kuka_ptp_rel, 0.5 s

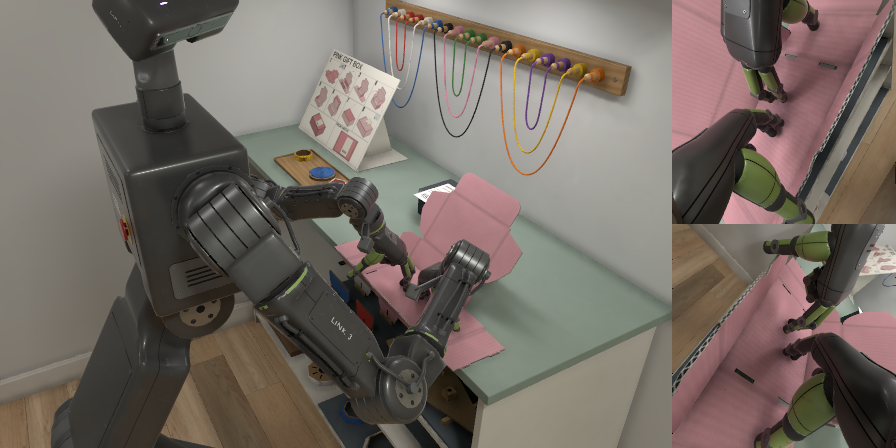R joints 29 27 -34 93 63 -71 -60, 481 -105 835, 23 1 -97, 7 100 2, 96, tips 15 -13 122, 23 104 125, 7 106 125, -10 40 66, -21 39 60. L joints 37 12 -58 104 19 -100 30, 414 23 852, -16 29 -94, -87 40 28, 96, tips 15 14 122, 26 -110 122, 6 -106 125, -10 -40 66, -22 -39 60. Torso joints 460. Base. Camera -152 -862 1614, 40 76 -51, 88 -48 -2

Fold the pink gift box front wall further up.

R: PTP_REL {A1 1.77, A2 0.33, A3 0.54, A4 3.25, A5 -0.43, A6 -2.66, A7 4.65}
R: GRIP(91.3)
R: SET_index({index_x 1.0, index_y -0.6, index_z -0.2})
R: SET_middle({middle_x -1.0, middle_y 0.3, middle_z 0.3})
L: PTP_REL {A1 -0.27, A2 0.14, A3 -0.14, A4 0.00, A5 -0.21, A6 0.34, A7 0.06}
L: GRIP(90.5)
L: SET_thumb({thumb_x 0.0, thumb_y -1.0, thumb_z 0.4})
L: SET_index({index_x -2.5, index_y 10.2, index_z 2.2})
L: SET_middle({middle_x 1.2, middle_y -0.4, middle_z 0.1})
